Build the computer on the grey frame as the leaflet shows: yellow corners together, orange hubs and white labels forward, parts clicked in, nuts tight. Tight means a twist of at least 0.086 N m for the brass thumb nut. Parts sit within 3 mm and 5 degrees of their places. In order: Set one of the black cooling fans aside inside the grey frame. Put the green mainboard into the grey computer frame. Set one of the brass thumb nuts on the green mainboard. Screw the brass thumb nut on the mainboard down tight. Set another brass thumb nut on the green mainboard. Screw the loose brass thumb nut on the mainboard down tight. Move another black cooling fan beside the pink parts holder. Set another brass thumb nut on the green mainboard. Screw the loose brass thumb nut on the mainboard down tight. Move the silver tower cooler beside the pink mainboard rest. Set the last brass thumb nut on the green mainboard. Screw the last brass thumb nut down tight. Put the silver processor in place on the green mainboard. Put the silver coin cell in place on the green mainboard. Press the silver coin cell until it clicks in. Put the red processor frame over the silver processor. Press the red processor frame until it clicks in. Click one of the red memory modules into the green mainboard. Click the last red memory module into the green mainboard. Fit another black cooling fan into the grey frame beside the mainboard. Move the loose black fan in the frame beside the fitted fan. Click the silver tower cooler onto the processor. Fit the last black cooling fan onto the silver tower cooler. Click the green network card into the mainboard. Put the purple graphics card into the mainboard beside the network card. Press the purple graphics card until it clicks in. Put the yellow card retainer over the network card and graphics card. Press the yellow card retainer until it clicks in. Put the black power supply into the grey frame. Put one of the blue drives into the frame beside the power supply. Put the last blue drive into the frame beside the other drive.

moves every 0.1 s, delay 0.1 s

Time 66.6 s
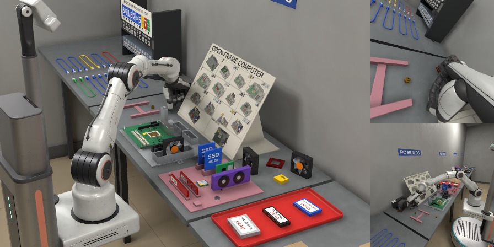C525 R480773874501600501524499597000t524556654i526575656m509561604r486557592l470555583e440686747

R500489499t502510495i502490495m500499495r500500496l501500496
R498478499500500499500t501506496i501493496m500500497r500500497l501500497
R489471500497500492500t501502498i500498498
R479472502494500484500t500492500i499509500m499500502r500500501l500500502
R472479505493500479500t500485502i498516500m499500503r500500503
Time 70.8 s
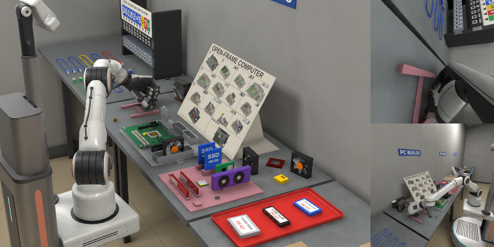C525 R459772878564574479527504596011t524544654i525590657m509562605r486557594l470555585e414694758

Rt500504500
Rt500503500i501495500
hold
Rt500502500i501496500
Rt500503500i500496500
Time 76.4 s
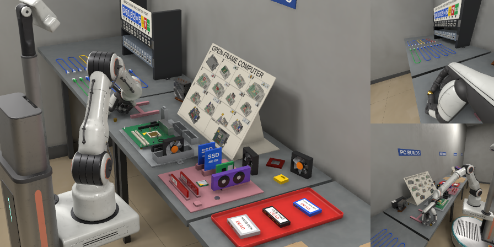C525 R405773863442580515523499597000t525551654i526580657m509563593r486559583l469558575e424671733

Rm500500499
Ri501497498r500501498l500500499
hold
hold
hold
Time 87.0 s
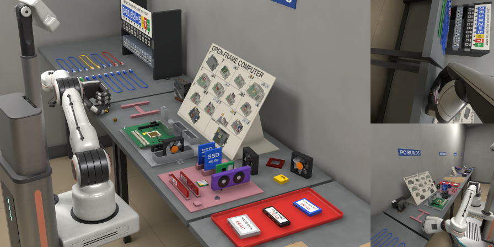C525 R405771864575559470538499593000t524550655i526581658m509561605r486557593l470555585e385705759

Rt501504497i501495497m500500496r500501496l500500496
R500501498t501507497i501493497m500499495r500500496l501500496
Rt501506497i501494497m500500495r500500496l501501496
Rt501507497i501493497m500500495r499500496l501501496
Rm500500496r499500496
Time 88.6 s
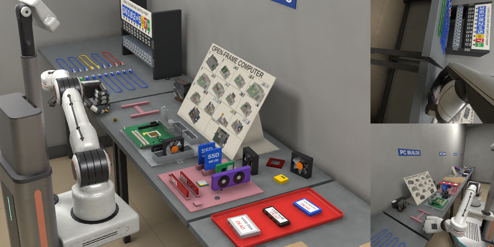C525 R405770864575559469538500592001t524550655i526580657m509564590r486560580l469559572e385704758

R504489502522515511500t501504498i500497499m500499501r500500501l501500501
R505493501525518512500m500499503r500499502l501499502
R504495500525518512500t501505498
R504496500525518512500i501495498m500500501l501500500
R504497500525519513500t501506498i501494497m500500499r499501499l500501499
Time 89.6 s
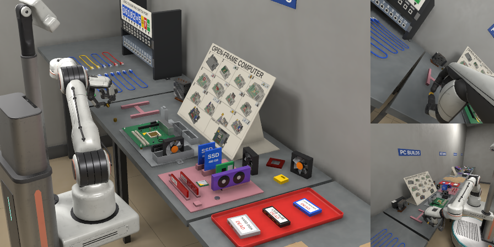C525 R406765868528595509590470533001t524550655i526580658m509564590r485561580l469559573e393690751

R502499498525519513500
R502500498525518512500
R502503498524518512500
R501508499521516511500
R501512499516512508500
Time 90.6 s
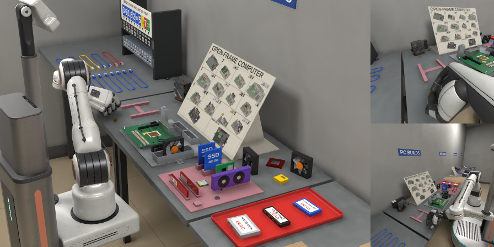C525 R406771870514580558597500477001t524550655i526580658m509564589r485561580l469559572e395684746

Rm500499503r500499502
Rm500499503r500499502l501499502
R501501499
R501502499
R500503499
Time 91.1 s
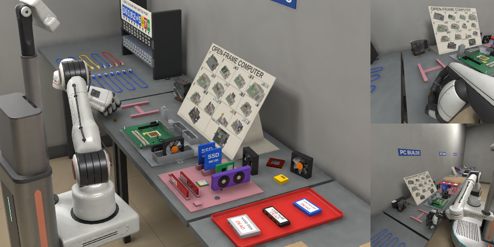C525 R406771870514580558597500477000t525550654i526580657m509563593r485560582l469558575e395684746

R500499499t500504499
Ri500496498
Rm500500499
hold
hold
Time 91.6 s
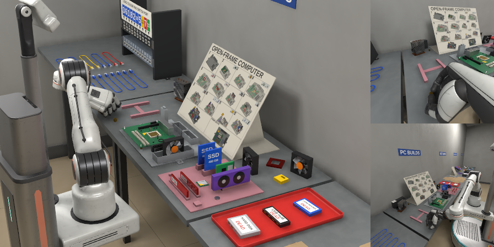C525 R406771870514580558597500477000t525550654i526580657m509563593r485560582l469558575e395684746

hold
Rt500502499i500498499
Rt500499500i500499500
Ri500501500
Rt500498500i500502500
Rt500497500i500503500
Rt500497500i499503500
Rt500493500i499509500m500499506r500499503l500499502
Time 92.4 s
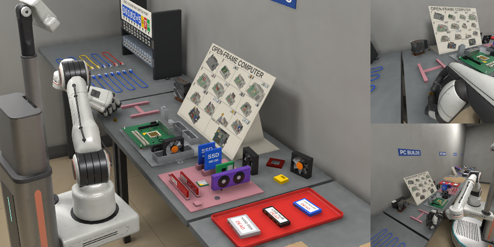C525 R406771870514580558597500477003t525548654i526582657m509563592r485560582l469558575e395684746

Rt500495500m500500508
Rt500497500m499500509r501496506l502497505
Rm499500507r501497505l502497505
Rr500498505
Rm500500503l500500503
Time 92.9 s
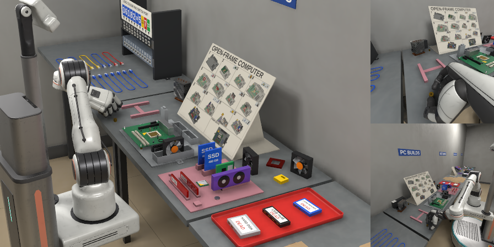C525 R406771870514580558597500477013t524542654i525591657m509562602r486556588l470555580e395684746

Rr500500503
Ri500500499r500501502l500501502
Rr500501502
Rl500501502
hold
R500493499
R500483499l501500500
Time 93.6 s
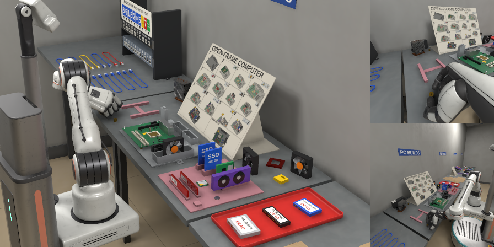C525 R406771870514580558597500477013t524542654i525591656m509562605r486557593l469556585e395684746

R501478499494497500500
R502479499483491501500
R503483499476487502500
R503486500474486503500
R502490500475486502500
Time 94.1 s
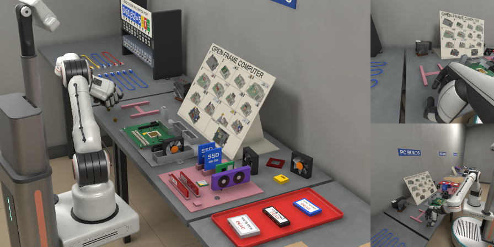C525 R407762869508591541599497488013t524542654i525591656m509562605r486557593l470556585e397683746

R501492500478488502500
R500493500481490502500
R501495499487492501500
R501498499492495500500
hold
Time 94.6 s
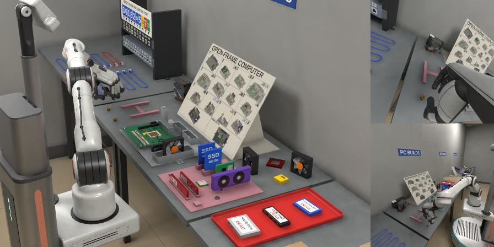C525 R407759867500600504600500509013t524542654i525591656m509562605r486557593l470556585e398693755

R500500499499499500500
hold
hold
R500508501
R501519502
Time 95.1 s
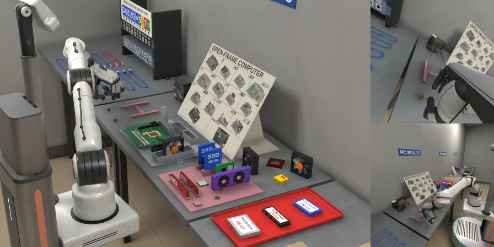C525 R407759867500600500599500512013t524542654i525591656m509562605r486557593l470556585e398695757

R501527503
R500528504501500500500
R499522503
R500514501
R500506500
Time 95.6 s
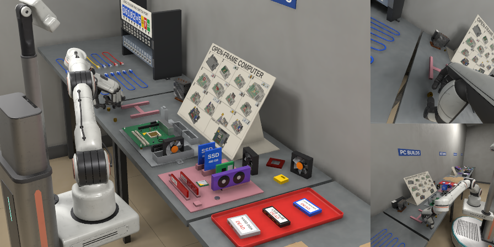C525 R407772869500600501599500512013t524542654i525591656m509562605r486557593l470556585e398698759

hold
hold
Rt500503500i500498500
Rt500505500i500495500
hold
Rt500503500i500495500
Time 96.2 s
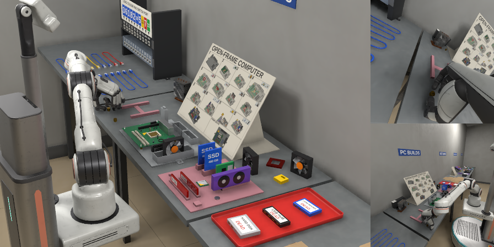C525 R407773869500600501599500512010t525544654i525589656m509562605r486557593l470556585e398699759

Ri501495500
Rt500502500i501495500
Rt500503500i501495500
Rt500503500i500495500
Rt500503498i500496497l500500499
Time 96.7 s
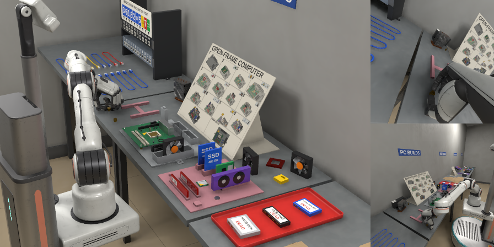C525 R407773869500600501599500512003t524548655i526583657m509562605r486557593l470556585e398699759

Rt501513493i502487492m500500496r500501497l500500497
Rt503522488i504479486r500500496l501500496
Rt504523488i505478487m500500495r500500496l501501496
Rt505524489i504478487m500500495r500500496l501501496
Rr500500496l501501497
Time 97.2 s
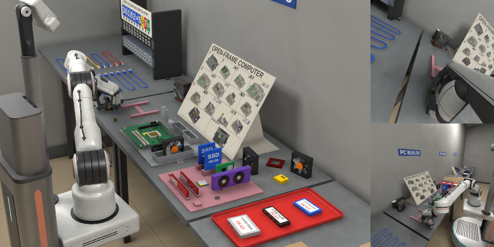C525 R407773869500600501599500512000t523551652i527580655m509562601r486557589l470556581e398699759

Rm500500496r500501496l500501497
Rm500500496r499501496l500501497
hold
R501497499m500500496r499501496l500501497
R501487498
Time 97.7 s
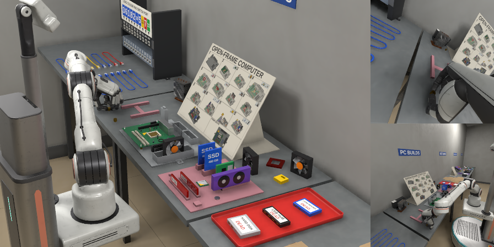C525 R407773869500600501599500512000t523551653i526580656m509562594r486558583l470558576e398699759

R502478493500501500500m500501497r500502498l500501498
R508479479500502499500
R514487465500503499500m500502498r500502499l500501499
R518490457500504499500
R520489450500504498500
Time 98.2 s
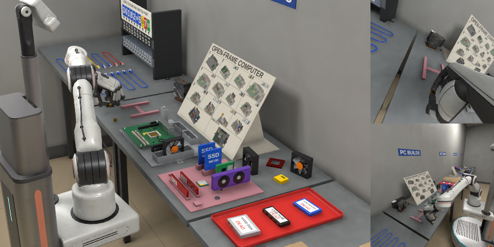C525 R410766861501600502600499509000t523551653i526580656m509563589r486560580l469559573e400688752

R522489446499505497500
R522488445499505497500
R523489444499505497500
R522489444498505498500
R521490447498505498500
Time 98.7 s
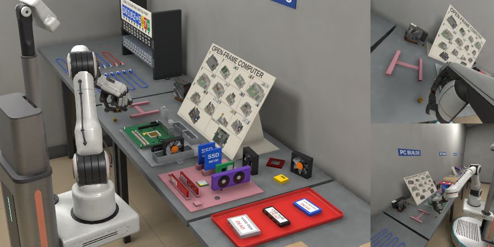C525 R422760833505600503600495501000t523551653i526580656m509564589r486560580l469560572e406668729

R519490454498505497500
R514495465
R508503480498502499500
R504506492
hold
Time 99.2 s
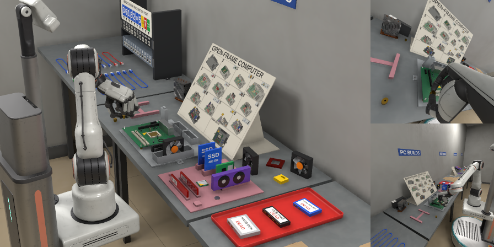C525 R431758812507600502600493495000t523551653i526580656m509564589r486560580l469560572e411661712

hold
hold
R500509499
R500517499500500499500
R500517499
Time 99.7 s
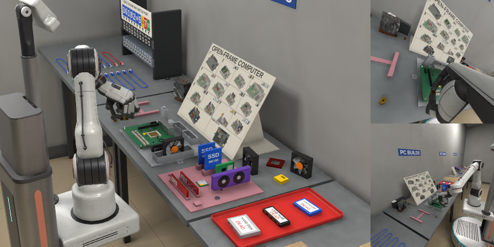C525 R431760811508600501600493494000t523551653i526580656m509564589r486560580l469560572e411661713

R500511500
R500506499
hold
hold
hold
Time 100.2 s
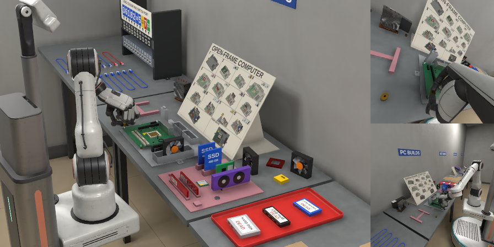C525 R431766811508600500599492494000t523551653i526580656m509564589r486560580l469560572e410662715

Rt507523488r500501499
R501500499
R501501499
R500502499
R500502500
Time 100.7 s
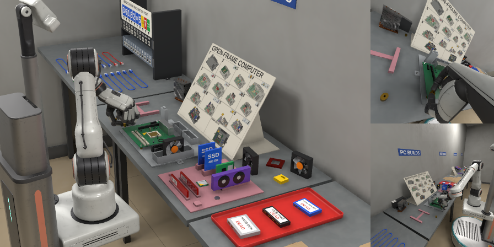C525 R431767811508600500599492494000t526551653i526580656m509564589r486561579l469560572e410662715

R500501500
R500501499
hold
hold
hold
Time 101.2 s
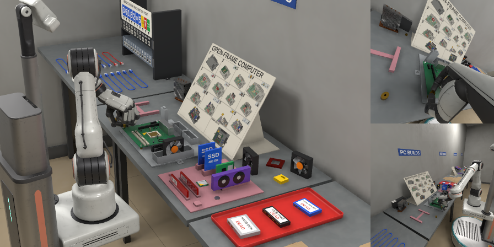C525 R431768811508600500599492494000t526551653i526580656m509564589r486561579l469560572e410662716

R501500499
R501501499t504523489
R500502499
hold
R501501500
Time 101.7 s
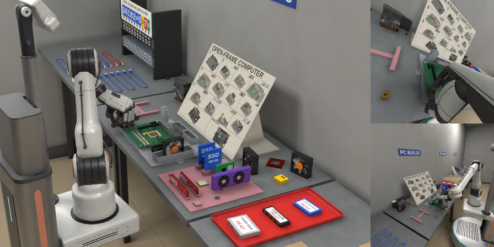C525 R431768811508600500599492494000t526551653i526580656m509564589r486561579l469560572e410663716

hold
R501501499
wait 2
R501500499
R501499499t503517492i504482490
Rt501506498i501494497
Rt500499500i500501500
Rt500499500
Rt500499500i500501500
Rt501499500i500502500
Rt501498500i500503500
Rt500498499
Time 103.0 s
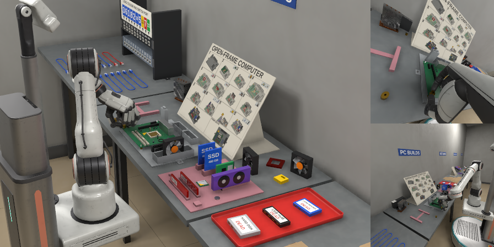C525 R431768811508600500599492494004t526548653i526583656m509564589r486561579l469560572e410663716

Rt500498499
Rt500499500i500501500m500499502r500499501l500499501
Rt499501501i499502500m500499508r500498506l501497504
Rt499501501i499502500m500497511r500498505l502496506
Rt499500501m500498511r500498509l501499506
Ri500501500m500500507l500499504
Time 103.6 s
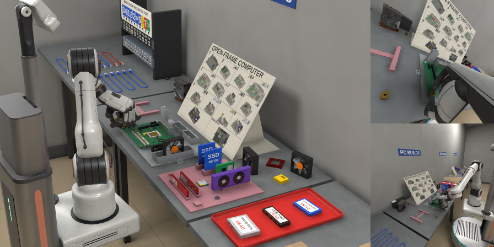C525 R431768811508600500599492494006t525547653i525587656m509562596r486559584l469557576e410663716

Rm500500503r500499507
R500499500500501501500t500500501m500501503r500500503l500500502
R500499500500505502500r500500503l501500502
R501499499501510503500l501500502
R501499499501513504500l501500502
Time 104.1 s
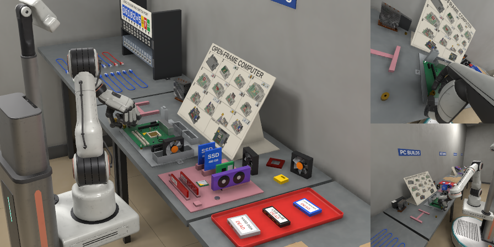C525 R431768812507600500599493491007t525546655i525588656m509562604r486557593l469556582e410663717

R500499499501513504500l500500502
R500500499501511503500
R500499499500508503500
R501499500500505502500
hold
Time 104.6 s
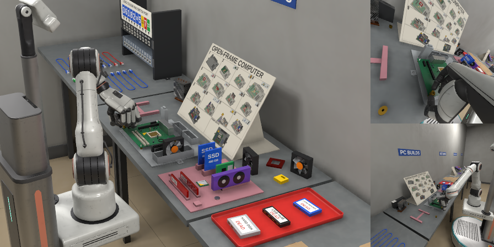C525 R431768812501600501595500470007t525546655i525588656m509562605r486557594l469556584e410665721

hold
R500499499
Rt500503500i500498500
Rt499505500i500495500
Rt499500500
Ri501495500
Ri500495500
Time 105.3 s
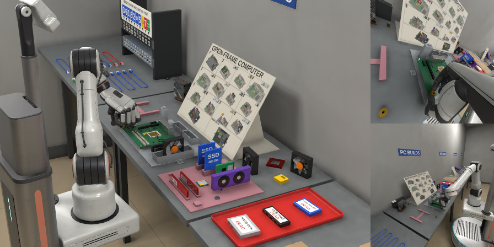C525 R431768812500600501595500468004t524548655i525584657m509562605r486557594l469556584e411665722

Ri500495500
Rt501501500i500499500
Rt501505498i501497498m500500499r500500499l501500499
Rt501508497i501494496m500500495r500500496l501501496
Rt501509496i501492495
R500499499m500500495r500500496l501501496
Rt501506498i501494498m500500496r499500496l501501497
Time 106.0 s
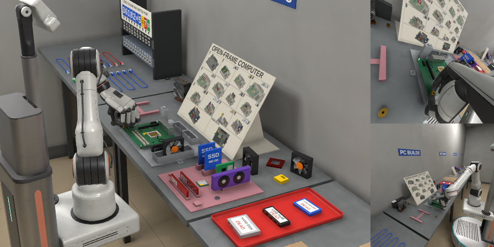C525 R431768812500600501595500468001t524549654i526580656m509562601r486557591l470557581e411665722

Rt500503499i500497499m500500496r499500496l500501497
Rm500500496r500501496l500500497
Rm500500496r500501496l500501497
Rm500500496r500501496l500501497
hold
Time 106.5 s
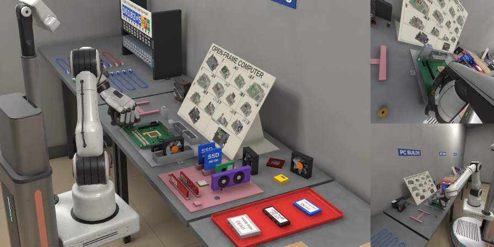C525 R431768812500600501595500468001t524548654i526580656m509562594r486558584l470558576e411665722

Rm500501498r500502498
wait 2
Rt501504498i501496498m500499502r500499502l500500501
Rt500496500i500504500m500499504r500498503l500499503
Rt498495500i501505500m500499505r500498504
Rt494497500i506503500m500500504r500499504l501499503
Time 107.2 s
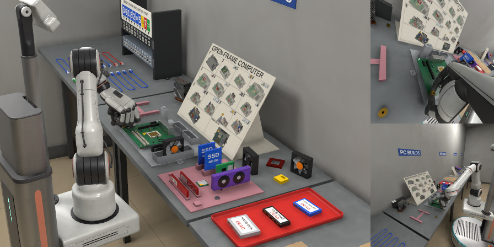C525 R431768812500600501595500468003t524548654i526581656m509562593r486559583l469558575e411665722

Rt489502500i510498500m500500503r500500503l501500502
Rt488506500i511494500m500500502r500500503l501500502
Rt492507500i507494500m500500502
Rt499507499i501493499m500500502r500500502l500500502
Rt505509498i495491497
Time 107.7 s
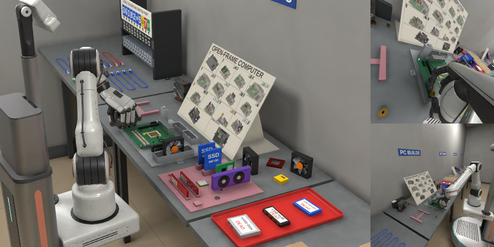C525 R431768812500600501595500468000t511550654i539579657m509562598r486558588l470557579e411665722

Rt508510497i493490495m500500501r500500501
Rt509506499i495493497m500500501r500500501
hold
Rt509506497i496494496m500500501l501500501
Rt509506496i495494495
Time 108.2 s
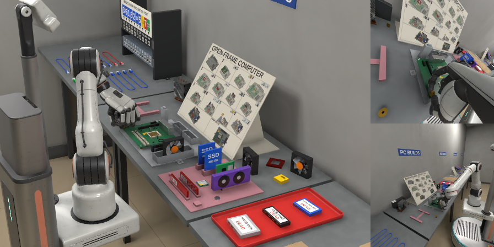C525 R431768812500600501595500468000t514553655i535575657m509562600r486558590l469558580e411665722

Rt510506496i495494495r500500501
Rt510507496i495493495
Rt509508495i496492495
Rt509509495
Ri500492496m500500501
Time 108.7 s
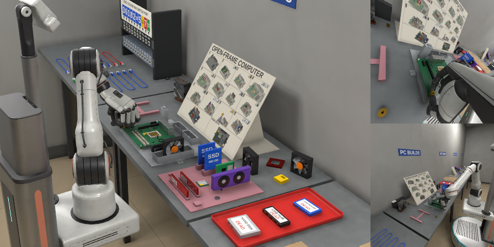C525 R431768811500600501595500468000t521549655i528579657m509562601r486558591l470557581e411665722

Rt503499500i499502500
Rt501496500i499505500
Rt501495500i499505500
Rt496497500i503503500
Rt490500500i508499500
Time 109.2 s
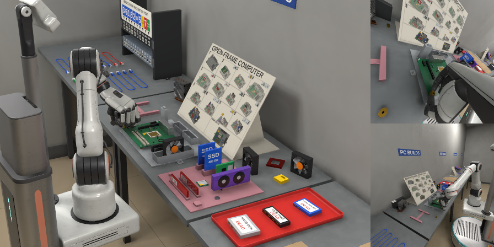C525 R431768812500600501595500468006t526545655i526584657m509562602r486558591l470557581e411665722

Rt486504500i512496500
Rt488506500i510494500
Rt496507499i504494499
Rt503509498i497491497
Rt508511497i493489495
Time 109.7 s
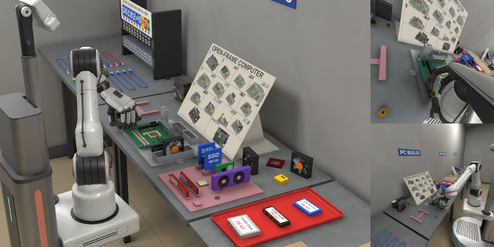C525 R431768812500600501595500468000t510550654i539579657m509562602r486558591l470557581e411665722

Rt509507499
Ri496494497
Rt508506498i496494497
Rt509506497i495494496
Rt510506496i495494495
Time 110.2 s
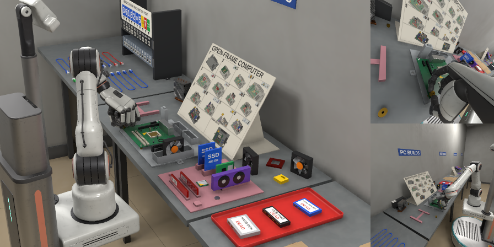C525 R431768812500600501595500468000t514553655i535576656m509562602r486558591l470557581e411665722

Rt510507496i495493495
Rt510508495i496493495
Rt510509495
Ri499492496
Rt503499499i498501500
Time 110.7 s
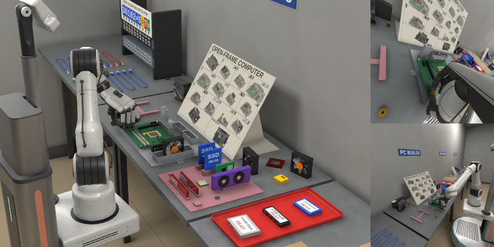C525 R431768812500600501595500468000t522549655i528579656m509562602r486558591l470557581e411665722

Rt502496500i499504500
Rt501495500i499505500
Rt499496500i501504500
Rt493499500i506501500
Rt487503500i511497500
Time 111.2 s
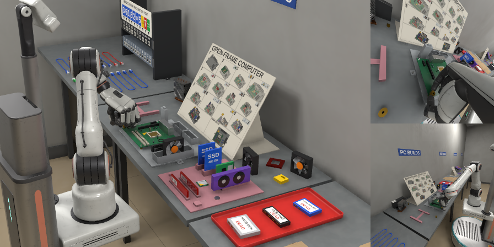C525 R431768812500600501595500468008t525544655i526585657m509562602r486558591l470557581e411665722

Rt487506500i512494500
Rt492507500i506494500
Rt500508499i499492498
Rt506510497i494490496
Rt509511497i494489496
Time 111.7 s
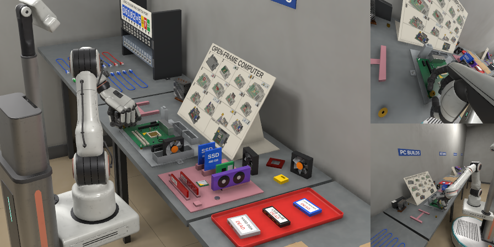C525 R431768812500600501595500468000t511552654i538577656m509562602r486558591l470557581e411665722

Rt508506498i495493497
Rt509506498
hold
Rt510506496i496494495
Rt510507496i495494495
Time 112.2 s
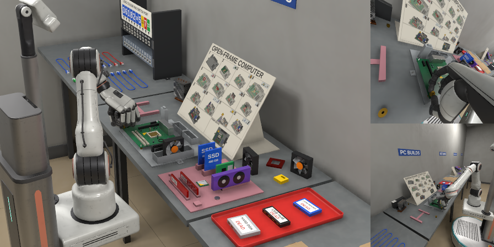C525 R431768812500600501595500468000t515553655i534576657m509562602r486558591l470557581e411665722

Rt511507496i495493495
Rt510508495i496492495
Rt509509495i498492495
hold
Rt502498500i499502500
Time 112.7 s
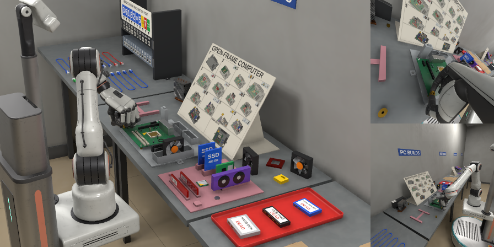C525 R431768812500600501595500468000t523549655i526579657m509562602r486558591l470557581e411665722

Rt501495500i499505500
Rt500495500
Rt495497500i504503500
Rt489501500i509499500
Rt486505500i512495500
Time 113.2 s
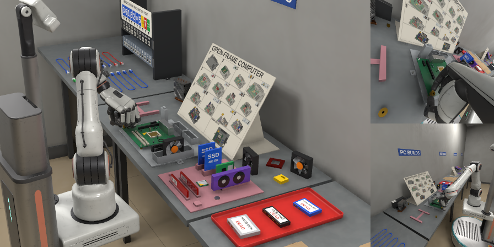C525 R431768812500600501595500468008t524544655i526584657m509562602r486558591l470557581e411665722

Rt490507500i509494500
Rt497508499i503493499
Rt505510498i497491497
Rt508511497i493489496
Rt508507498i494492496
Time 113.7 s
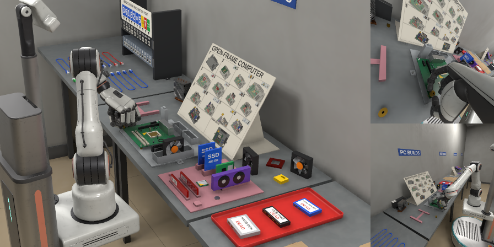C525 R431768812500600501595500468000t512554654i538575656m509562602r486558591l470557581e411665722

Rt508506498i495494496
Rt509505497
Rt510506496i496494495
Rt510506496i496494495
Rt510507496i495493495
